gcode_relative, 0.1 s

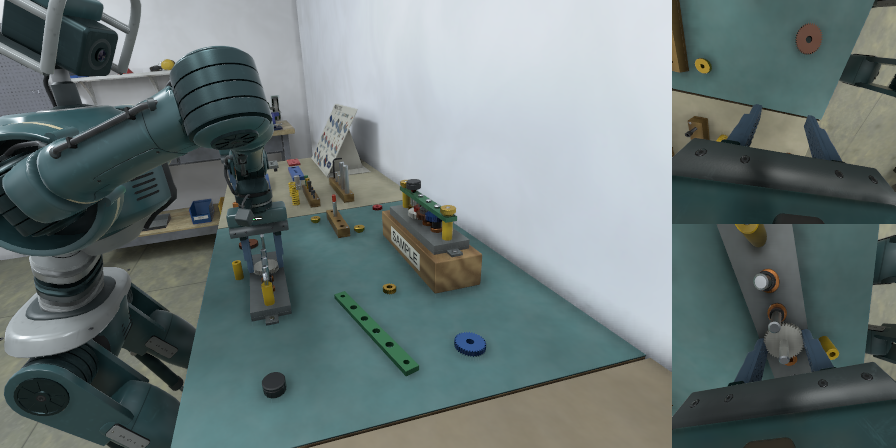R 320 -84 41, 0 0 -100, -100 1 0, 48. L 302 217 127, 0 0 -100, -100 0 0, 61. Base. Camera 342 -775 384, 17 91 -37, 97 -22 -8

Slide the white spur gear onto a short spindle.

T1 G91 G1 X0.0 Y0.0 Z0.0 A0.0 B0.0 C0.0 S38.7
